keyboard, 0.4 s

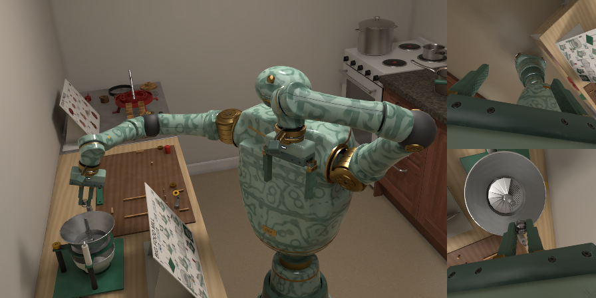R -529 898 1368, -28 96 -4, -94 -29 -16, 17. L 114 624 978, -5 100 -4, -72 0 69, 110. Base. Camera 1168, -3 47 88, 100 6 0

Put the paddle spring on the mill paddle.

R> x17 B 9 16 1.1
